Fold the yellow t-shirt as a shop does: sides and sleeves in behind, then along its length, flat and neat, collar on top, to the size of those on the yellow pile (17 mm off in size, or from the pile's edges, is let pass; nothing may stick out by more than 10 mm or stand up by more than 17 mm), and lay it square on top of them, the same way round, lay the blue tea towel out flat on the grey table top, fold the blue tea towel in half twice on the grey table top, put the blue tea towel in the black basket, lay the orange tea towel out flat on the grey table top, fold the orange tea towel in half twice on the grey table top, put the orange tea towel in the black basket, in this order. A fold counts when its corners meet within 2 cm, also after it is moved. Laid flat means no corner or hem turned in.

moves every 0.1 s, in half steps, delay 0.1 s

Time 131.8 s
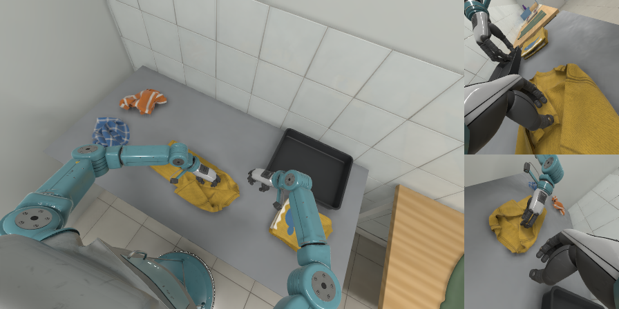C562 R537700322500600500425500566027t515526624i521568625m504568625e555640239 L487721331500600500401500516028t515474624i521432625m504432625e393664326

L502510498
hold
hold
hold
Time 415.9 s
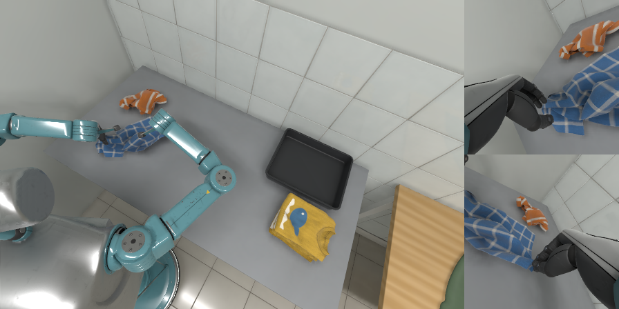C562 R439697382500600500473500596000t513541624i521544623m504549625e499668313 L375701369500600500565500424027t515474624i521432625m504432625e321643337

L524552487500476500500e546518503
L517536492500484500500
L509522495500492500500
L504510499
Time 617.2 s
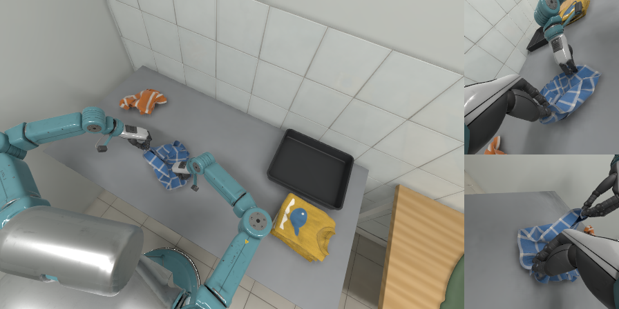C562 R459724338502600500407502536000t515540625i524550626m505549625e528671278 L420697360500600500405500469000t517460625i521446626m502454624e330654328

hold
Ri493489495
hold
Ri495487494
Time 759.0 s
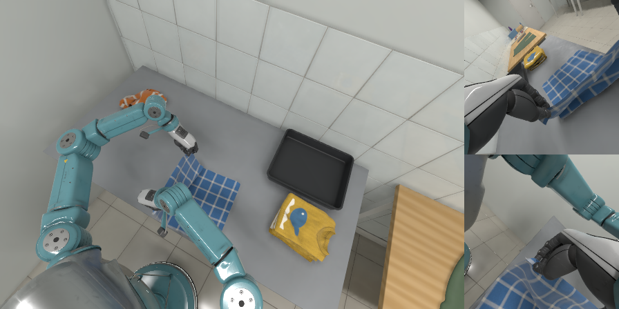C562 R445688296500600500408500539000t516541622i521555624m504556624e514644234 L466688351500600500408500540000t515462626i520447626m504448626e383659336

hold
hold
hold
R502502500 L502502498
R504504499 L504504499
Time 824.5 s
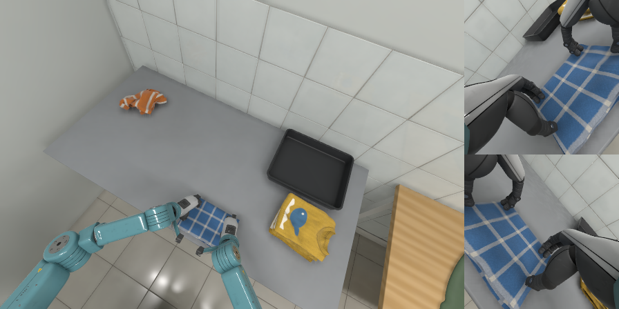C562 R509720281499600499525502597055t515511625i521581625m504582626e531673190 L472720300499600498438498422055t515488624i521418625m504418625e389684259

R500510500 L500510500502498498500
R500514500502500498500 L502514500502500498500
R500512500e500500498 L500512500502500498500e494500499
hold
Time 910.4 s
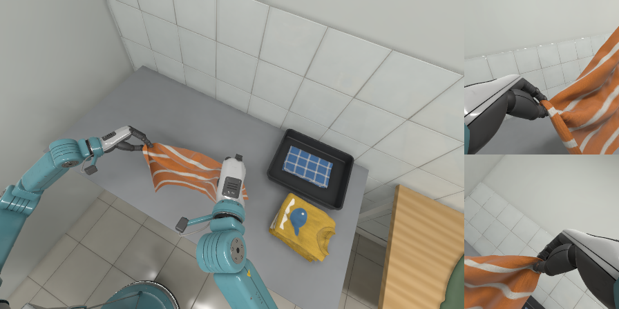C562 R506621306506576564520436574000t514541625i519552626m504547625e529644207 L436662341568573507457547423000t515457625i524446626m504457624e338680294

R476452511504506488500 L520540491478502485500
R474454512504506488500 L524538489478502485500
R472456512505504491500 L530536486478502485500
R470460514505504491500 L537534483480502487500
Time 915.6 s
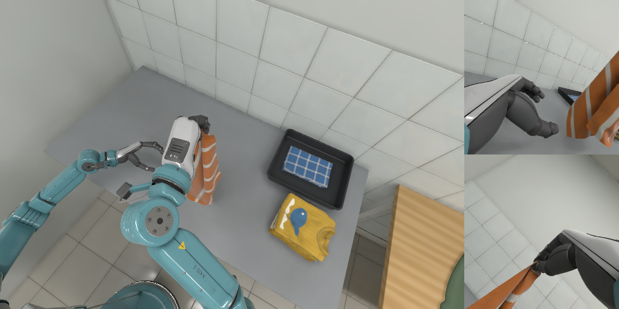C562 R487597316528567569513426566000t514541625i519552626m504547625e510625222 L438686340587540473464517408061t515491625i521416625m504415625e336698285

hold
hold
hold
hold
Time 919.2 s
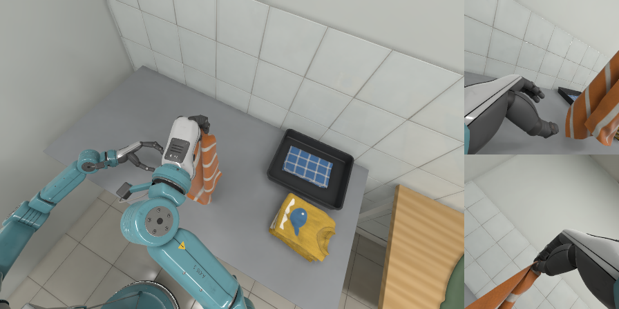C562 R487597316528567569513426566000t514541625i519552626m504547625e510625222 L438686340587540473464517408061t515491625i521416625m504415625e336698285

hold
hold
hold
hold
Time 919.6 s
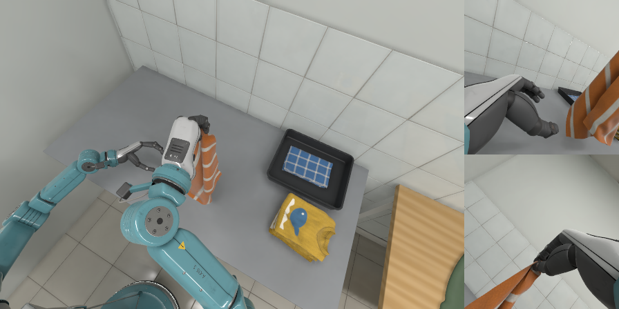C562 R487597316528567569513426566000t514541625i519552626m504547625e510625222 L438686340587540473464517408061t515491625i521416625m504415625e336698285

hold
hold
hold
hold
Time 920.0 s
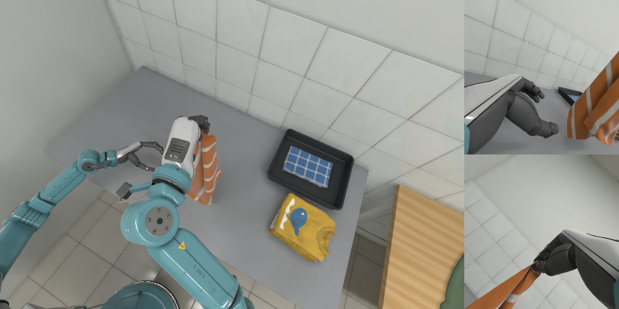C562 R487597316528567569513426566000t514541625i519552626m504547625e510625222 L438686340587540473464517408061t515491625i521416625m504415625e336698285

hold
hold
hold
hold
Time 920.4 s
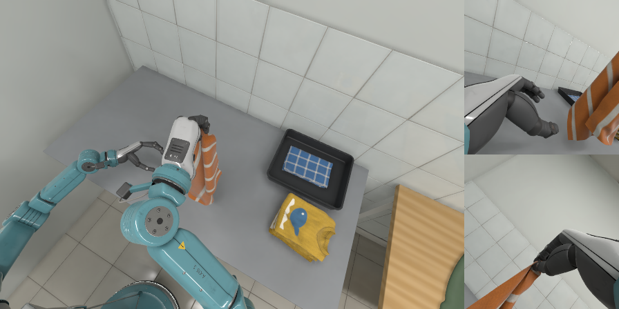C562 R487597316528567569513426566000t514541625i519552626m504547625e510625222 L438686340587540473464517408061t515491625i521416625m504415625e336698285

hold
hold
hold
hold
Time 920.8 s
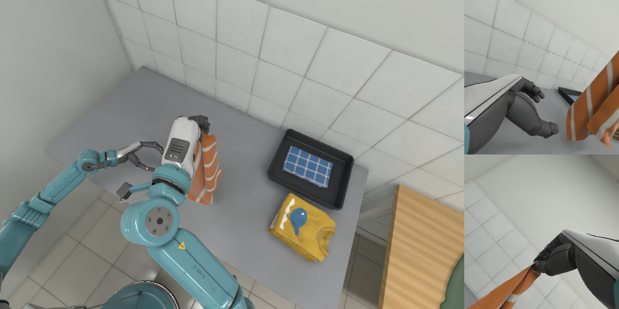C562 R487597316528567569513426566000t514541625i519552626m504547625e510625222 L438686340587540473464517408061t515491625i521416625m504415625e336698285

hold
R500498500500498500500
Re503496494
R500500498500498500500 L500500498498500500500
R499500496498496500500 L502500498498502498500
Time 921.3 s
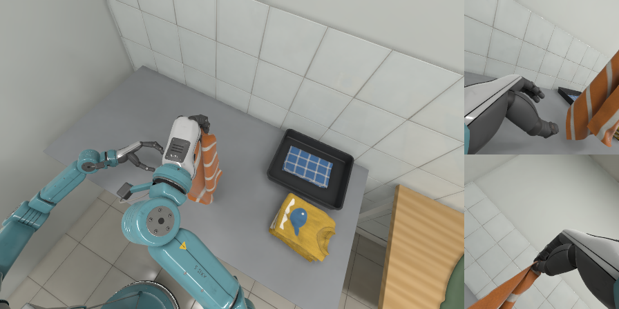C562 R487597316528567569513426566000t514541625i519552626m504547625e510625221 L438686340587540473464517408061t515491625i521416625m504415625e336698285

R500500498498492502500 L503502496498502498500
R500498498500490502500 L503502496498502500500
R499498494500488500500 L503500492496504499500
R499498494498486500500 L503500492496504497500
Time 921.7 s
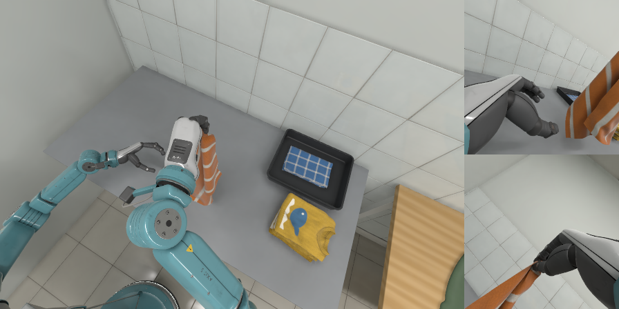C562 R487597315523568570509427568000t514541625i519552626m504547625e512625220 L439687339587539471463516409061t515491625i521416625m504415625e337698285

R501498494498486500500 L503500492496504497500
R499498494498486500500 L505502493496506497500
R499498494498484500500 L505502491496506497500
R501498494498484500500 L503500490496504497500
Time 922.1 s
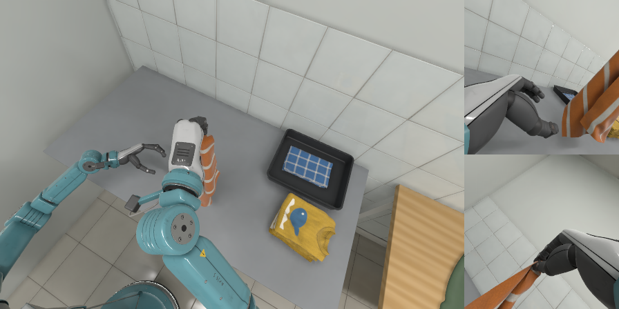C562 R486596313516569571502428569000t514541625i519552626m504547625e514627219 L440687337587536466459514410061t515491625i521416625m504415625e338698285

R501498494498484502500 L503500490496504497500
R499498494498484502500 L505502491496506497500
R499498494498484500500 L505502493494506497500
R499498494498484500500 L505502493494504497500
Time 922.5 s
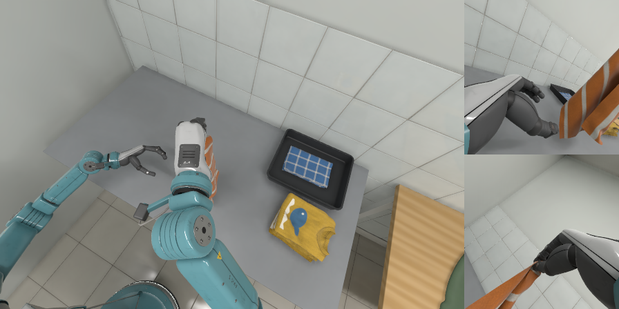C562 R486596312508570571495429570000t514541625i519552626m504547625e516628217 L440687335586534463457513411061t515491625i521416625m504415625e338699285

R499498494498484500500 L503502490496504497500
R501498494498484500500 L503502490496504497500
R501498494498484502500 L505502493496506497500
R499498494498484502500 L505502493496506497500
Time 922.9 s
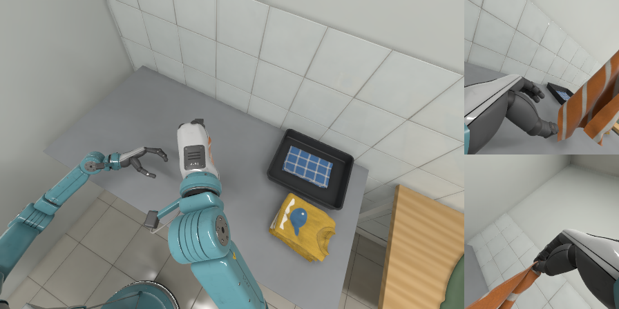C562 R485595311499571571485430570000t514541625i519552626m504547625e517630217 L441687333586531459454510412061t515491625i521416625m504415625e339700284

R499498494498484500500 L505500491496504497500
R499498494498484500500 L503502490496504497500
R499498494498484500500 L505500491496504497500
R499498494498484500500e500500498 L505500493496504497500
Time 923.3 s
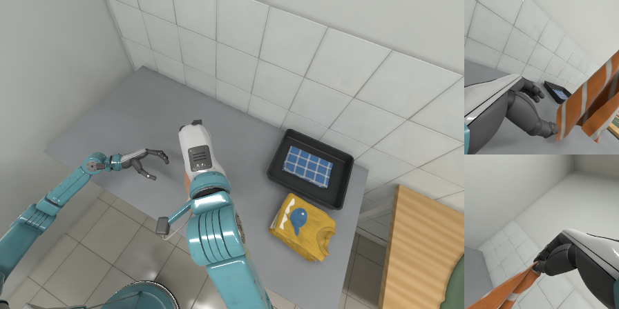C562 R485595309490572569477431569000t514541625i519552626m504547625e518631217 L442687331585528455451509413061t515491625i521416625m504415625e341701284

R499498494500484502500 L505502493496506497500
R501496494500484502500 L503502492494506497500
R501498496498484500500 L503500490494504497500
R499498494498484500500 L505502491496504497500
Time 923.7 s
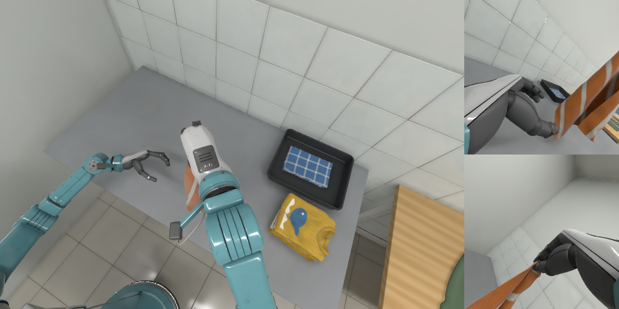C562 R485595308482572567470431566000t514541625i519551626m504547625e518631217 L443687329583525451448507415061t515491625i521416625m504415625e342702284

R499498494498484500500 L505502491496506497500
R501498494498484500500 L505502491496506497500
R499498496498486500500 L505500493496504497500
R497498495498486502500 L503502492496504497500
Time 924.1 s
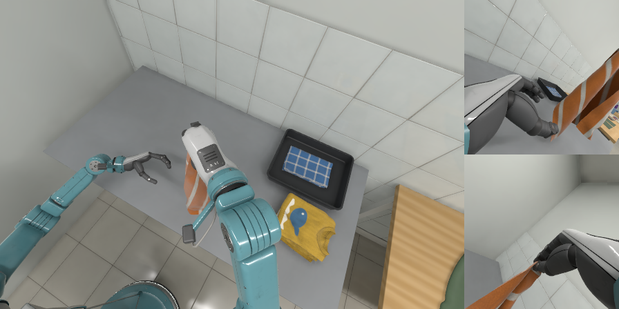C562 R484594307474573563462432563000t514541625i519551626m504547625e517631219 L444687327582522447445506417061t515491625i521416625m504415625e343703283

R499498494498484500500 L503502492496504497500
R501498494498486500500 L505502493496504499500
R499498496498488500500 L505502493496504499500
R498498498500490500500 L503500492496504497500
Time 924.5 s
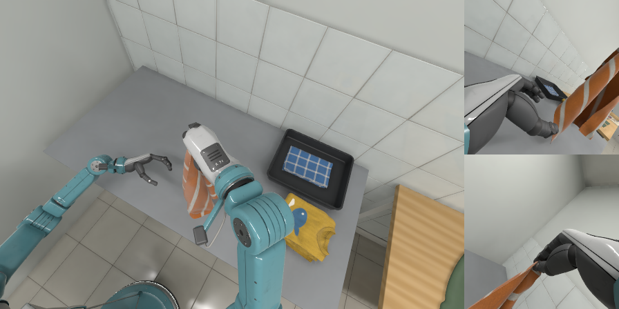C562 R484594306468574560456433560000t514541625i519551626m504547625e515631220 L445688325581519444443504418061t515491625i521416625m504415625e344703283

R500498498500492500500
R500500498498494500500 L500500498
L500500498500502500500
R498500500500498500500
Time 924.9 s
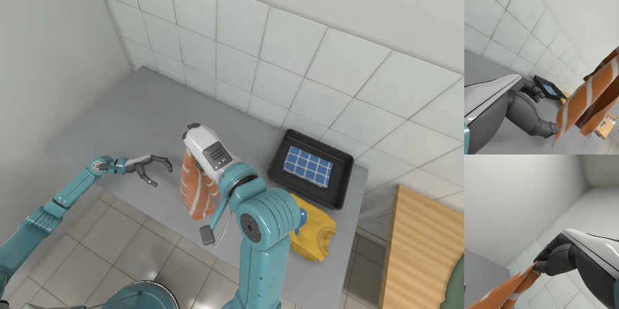C562 R483594305465574557452434558000t514541625i519551626m504547625e513630221 L446688324580517443441503419061t515491625i521416625m504415625e345704283

hold
hold
hold
hold
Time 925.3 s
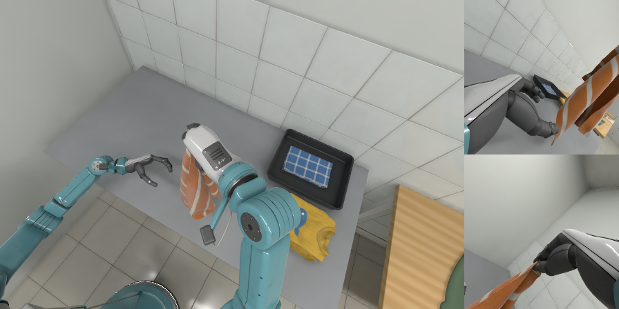C562 R483594305464574557452433557000t514541625i519551626m504547625e513630221 L446688324580517442441503420061t515491625i521416625m504415625e345704283

hold
hold
hold
hold
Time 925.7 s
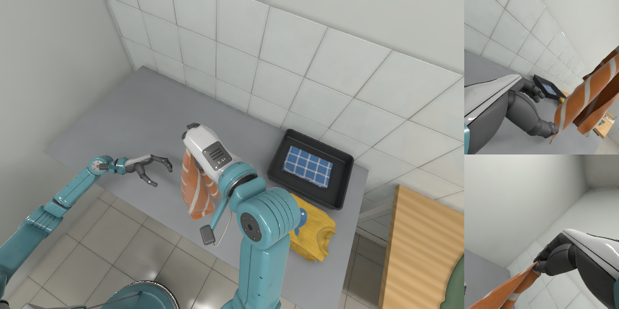C562 R483594305464574557452433557000t514541625i519551626m504547625e513630221 L446688324580517442441503420061t515491625i521416625m504415625e345704283

hold
hold
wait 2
L500500498t500494500i500505500m500505501
L501500494498498500500t500489500i500510500m500510501
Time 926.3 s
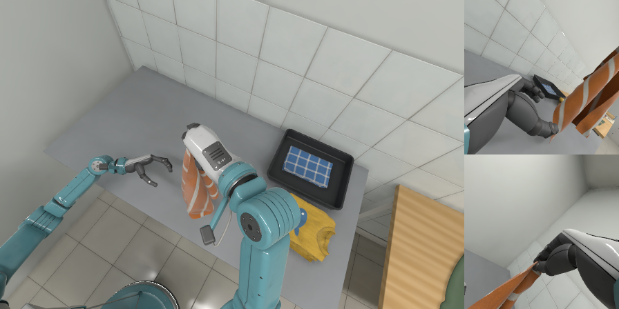C562 R483594305464574557452433557000t514541625i519551626m504547625e513630221 L446688324580517442441503420061t515491625i521416625m504416625e345704283

L500502488498496500500t500494500i500503500m500502500
L500502484498494498500t499500500i500501500m500501500
L501502478498494498500t500498500i500503500m500503500
L504502472496494497500t500495499i500505499m500504499
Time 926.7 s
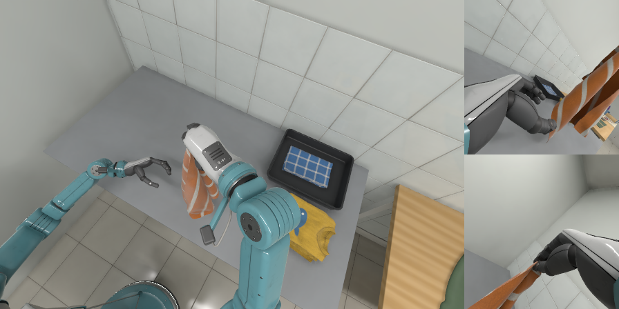C562 R483594305464574557452433557000t514541625i519551626m504547625e513630221 L446688321582516444443503418049t515485625i521421626m504420625e343705281

L504500470496492497500t501486498i500510499m500506499
L506500471496492497500t500498500i500501500m500502500
L508500471497492495500t500495500i500504500m500503500
L510502471496492497500t499505501i500497501m500500501e483506491
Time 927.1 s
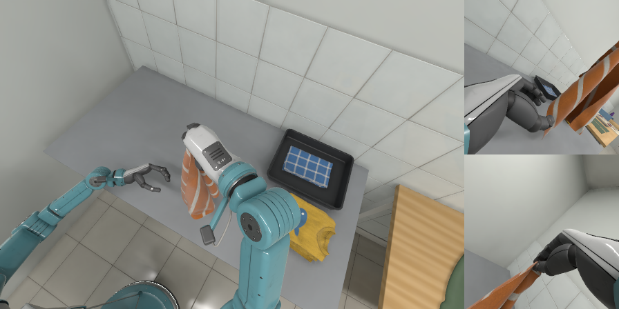C562 R483594305464574557452433557000t514541625i519551626m504547625e513630221 L447688315585513449448502415035t516477624i521428625m504426625e339707278

L510504471496492497500i500498500e487504492
L512502473496492497500m500499500e491506491
R500498498 L514502474496492497500
L516502474496494497500
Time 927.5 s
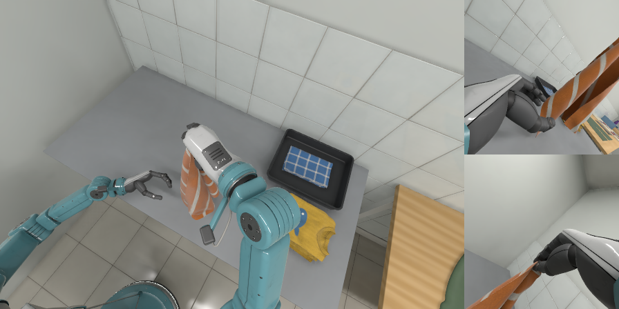C562 R483594305464574557452433557000t514541625i519551626m504547625e513630221 L449688310588510453453501412039t515480625i521426625m504426626e337709276

L518500476498496498500
R500500500 L520500477498496498500
L522502477498496498500
L524502477498498498500
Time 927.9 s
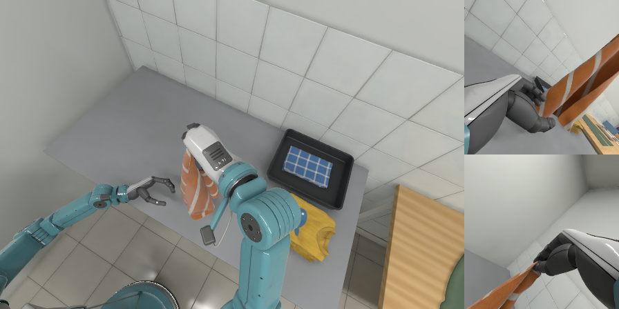C562 R483593305464574557452433557000t514541625i519551626m504547625e513630221 L454688305590508457457500410040t515480625i521426625m504426625e339712274

L524500477498498498500
L526502477500498498500
L523502481500498498500
L518502487
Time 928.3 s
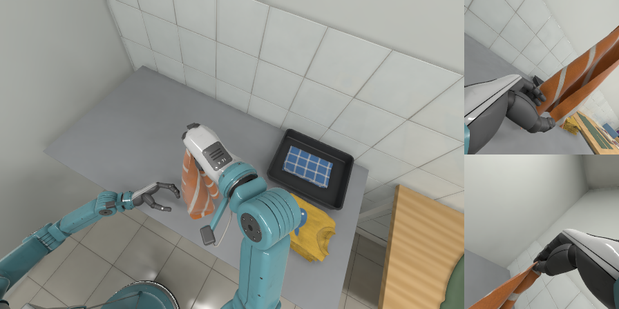C562 R483594305464574557452433557000t514541625i519551626m504547625e513630221 L459689300591506458458500409040t515480625i521426625m504426625e344717270

L513500492
L509500495
hold
hold
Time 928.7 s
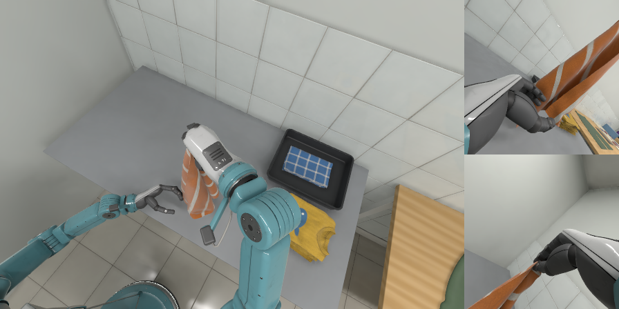C562 R483594305464574557452433557000t514541625i519551626m504547625e513630221 L461689298591506459459500409040t515480625i521426625m504426625e348718268

hold
hold
L500500500500498498500
hold
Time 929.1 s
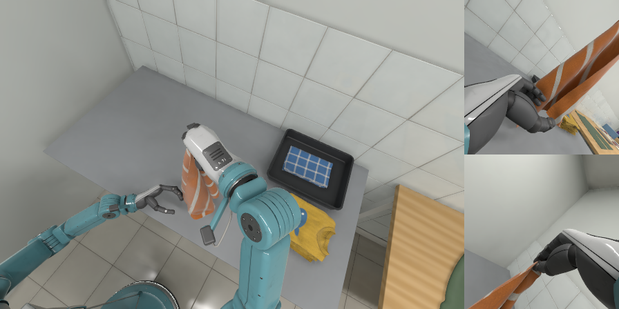C562 R483594305464574557452433557000t514541625i519551626m504547625e513630221 L461689298591506459459500409040t515480625i521426625m504426625e348718268

L500500498500500500500
hold
L502500500500502500500
L506500501500504500500
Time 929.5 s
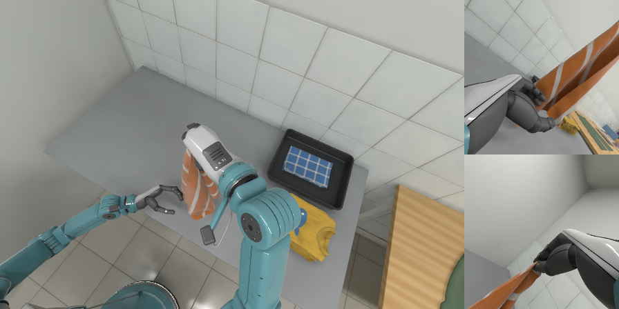C562 R483594305464574557452433557000t514541625i519551626m504547625e513630221 L461689298591505459459500409040t515480625i521426625m504426625e348719268

L512502500500506500500
L516502498500508500500
L518500499498510500500
L518500499500512500500
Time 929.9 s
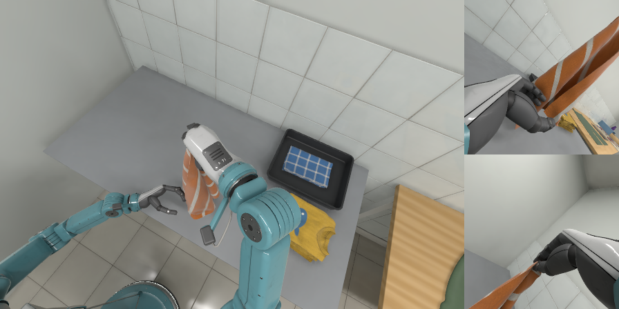C562 R483594305464574557452433557000t514541625i519551626m504547625e513630221 L464689298589505455455500411040t515480625i521426625m504426625e349717270

L519500497500512500500
L519500497500512500500e506478525
L519500497500514500500e508476525
L517502496500514500500e511478522
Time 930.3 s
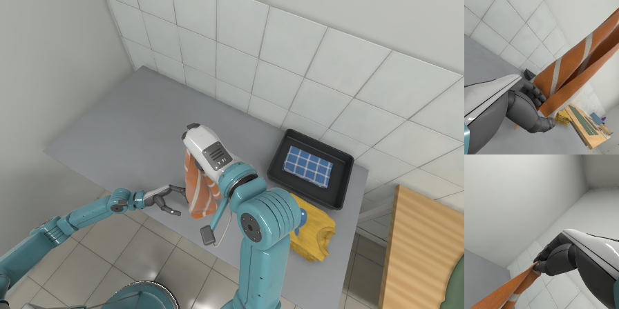C562 R483594305464574557452433557000t514541625i519551626m504547625e513630221 L468689297584505446446500416040t515480625i521426625m504426625e351713276

L515500496500514500500
L515500496500514500500
L515500496500516500500
L515500496500516500500
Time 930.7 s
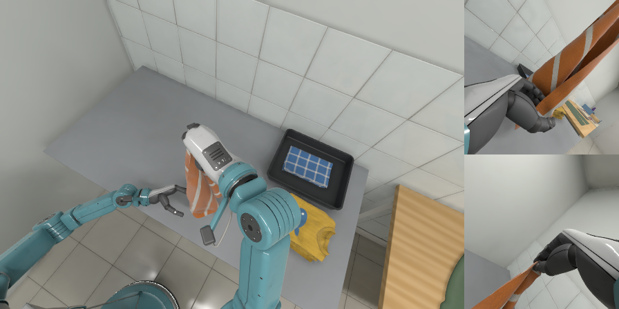C562 R483594305464574557452433557000t514541625i519551626m504547625e513630221 L471689296579505439439500421040t515480625i521426625m504426625e354709279

L513500496500514500500
L510500498500512500500
L506500499500508500500
hold
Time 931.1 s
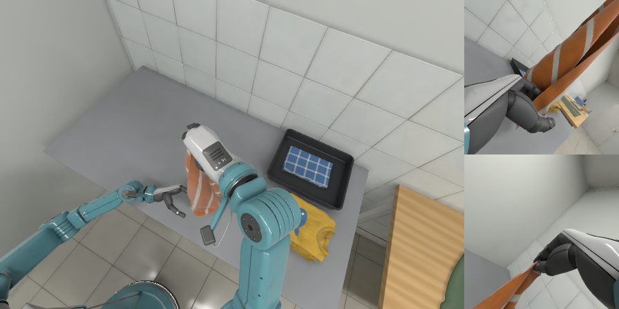C562 R483594305464574557452433557000t514541625i519551626m504547625e513630221 L473689295571504430430500429040t515480625i521426625m504426625e360708280

hold
hold
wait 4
L502500498
L505502497
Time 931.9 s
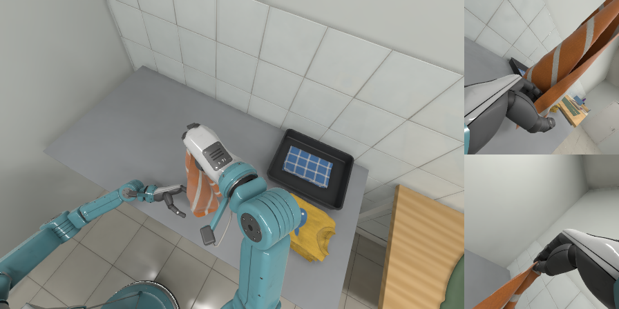C562 R483594305464574557452433557000t514541625i519551626m504547625e513630221 L473689295571504430430500429040t515480625i521426625m504426625e360708280

L507504497
L507504497
L505504497
L505502497
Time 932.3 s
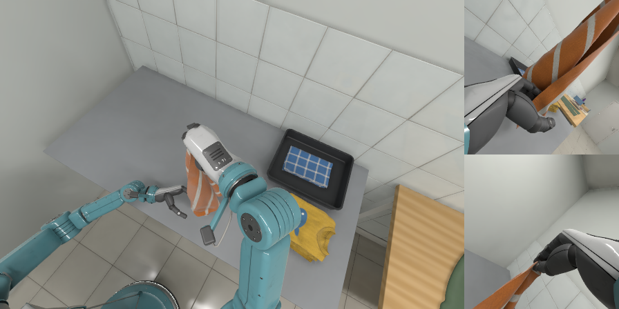C562 R483594305464574557452433557000t514541625i519551626m504547625e513630221 L474690294571504430430500429040t515480625i521426625m504426625e361709279

hold
L502500500
hold
hold
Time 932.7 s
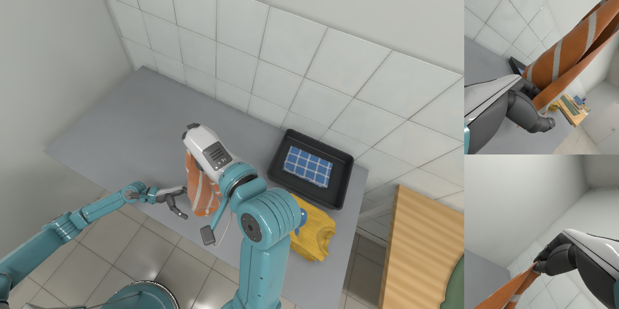C562 R483594305464574557452433557000t514541625i519551626m504547625e513630221 L475690294571504430430500429040t515480625i521426625m504426625e362709279

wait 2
L500500502t500496500i500503500m500503500
L502500502t500494500i500504500m500505500
L503500505t500494500i500504500
L505500505t500495500i500504500m500505500
Lt500495500i500504500m500505500
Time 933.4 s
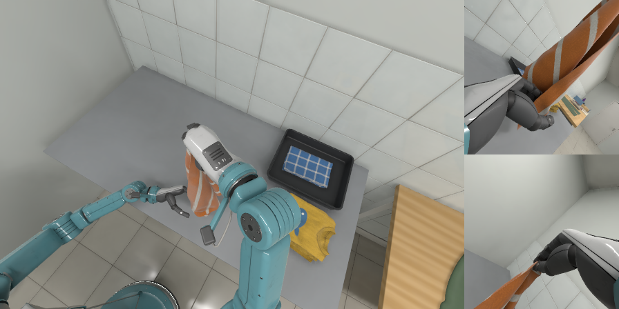C562 R483594305464574557452433557000t514541625i519551626m504547625e513630221 L476690294571505430430500429031t515476625i521429625m504430625e362708279

L504500503t500496500i500504500m500505500
L504500503t500495500i500504500m500505500
L504500503t500496500i500504500m500505500
L503500505t500496500i500504500m500505500
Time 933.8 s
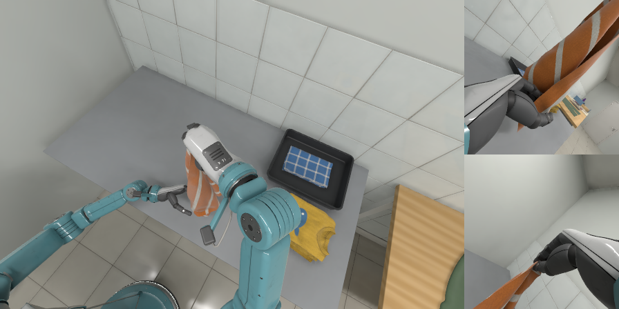C562 R483594305464574557452433557000t514541625i519551626m504547625e513630221 L477690295571504430430500429019t515470625i521435625m504436625e363708279

L503500505t500495500i500504500m500505500
L504500503t500495500i500504500m500505500
L504500503t500495500i500504500m500505500
Lt500495500i500504500m500505500
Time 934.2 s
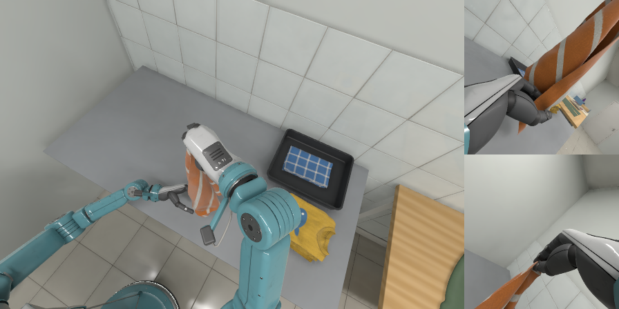C562 R483594305464574557452433557000t514541625i519551626m504547625e513630221 L477690296571504430429500429008t515464625i521439625m504442625e364708279

Lt500495500i500505500m500505500
Lt500495500i500505500m500505500
Lt500494500i500505500m500505500
Lt500494500i500505500m500506500
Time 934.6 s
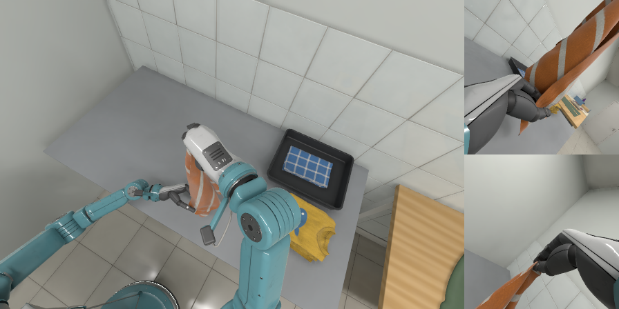C562 R483594305464574557452433557000t514541625i519551626m504547625e513630221 L477690296571504430430500429000t516459625i521445626m504448626e365708279

Lt500494499i500506499
Lt499498499i500507499
Li500508498
Lt500486496m501505497
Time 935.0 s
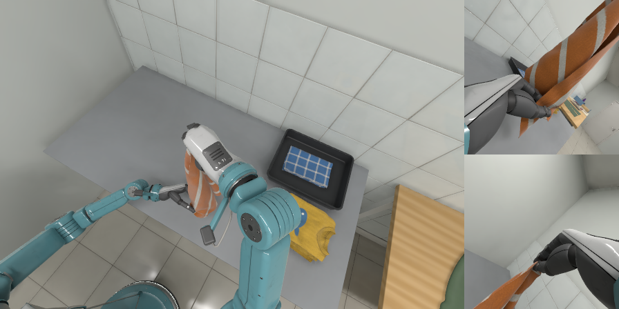C562 R483594305464574557452433557000t514541625i519551626m504547625e513630221 L477690296571504430430500429000t516461626i521447626m504451627e365708279

Lt501478493i499510496m501507496
Lt501472490i498513494m501508495
hold
Lm501509495
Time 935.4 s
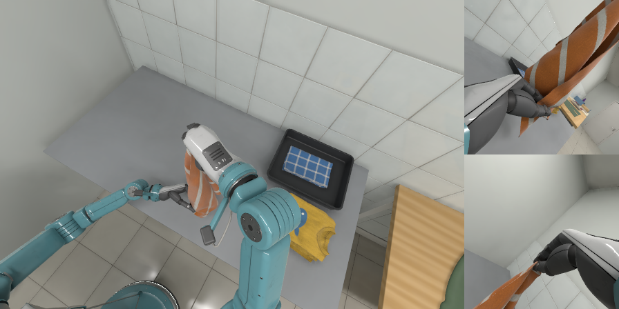C562 R483594305464574557452433557000t514541625i519551626m504547625e513630221 L477690296571504430430500429000t516458626i521447626m504451626e365708279

hold
hold
hold
hold
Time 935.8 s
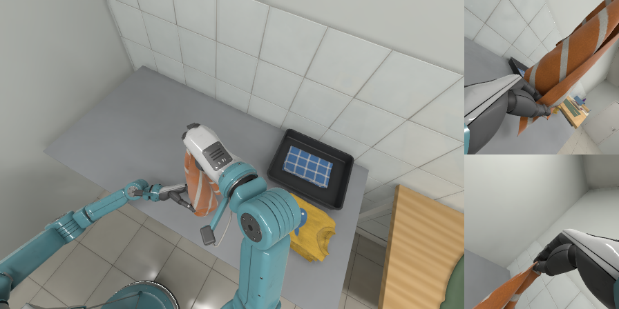C562 R483594305464574557452433557000t514541625i519551626m504547625e513630221 L477690296571504430430500429000t516458626i521446626m505450627e365708279

L500500502
R502500500 L497500504502500500500
R504500499500502500500 L495498503504500501500
R507500497500504502500 L493496507504498503500
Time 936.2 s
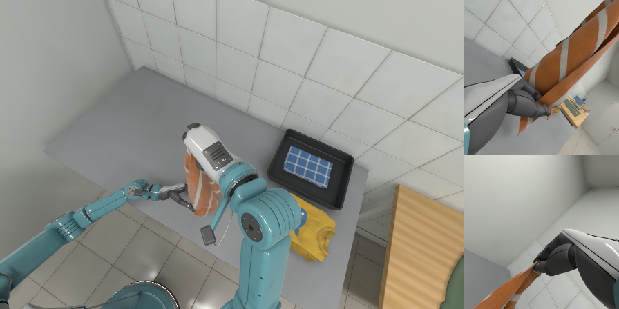C562 R484594305464574557452433557000t514541625i519551626m504547625e513630221 L477690296571505430430500429000t516458626i521446626m505450627e365708280

R509502495500506502500 L488496510506498503500
R511502496500508500500 L486494512508498503500e482488513
R515502496500508500500 L482492515512496504500
R515504494500510500500 L479490519514494504500
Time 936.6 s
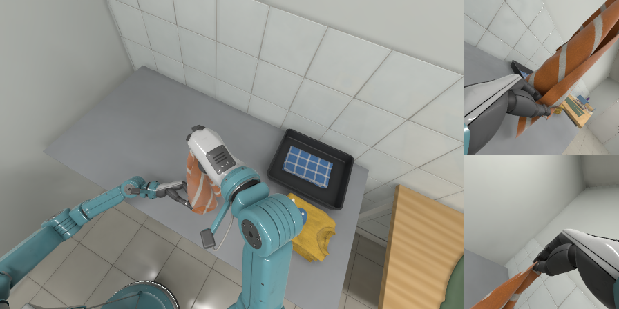C562 R486594304467574558456433560000t514541625i519551626m504547625e515631220 L475689299572510431431502428000t516458626i521446626m505450627e362706281

R517506492500512502500 L476490523516494504500
R521506493500514502500 L474486523516494504500
R521506493500514502500e522502477 L472486526517494507500
R521506493500516500500e520502477 L470484526517494507500
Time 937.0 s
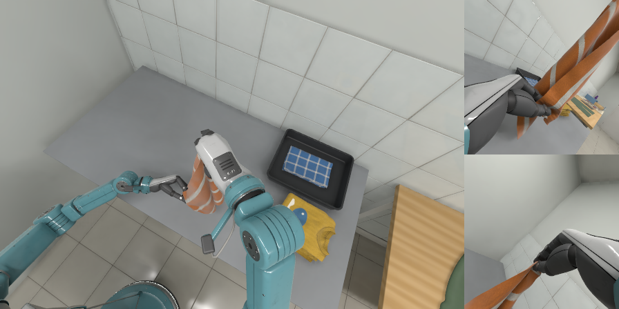C562 R490595303471574561462433564000t514541625i519551626m504547625e518633217 L469687304575520436434508425000t516458626i521446626m505451627e357703284

R521506493500516500500 L470484528519494507500
R521510495500516502500 L472482528519494507500
R521510497498516502500 L472484528519494507500
R519510497498516502500 L472482526519492507500
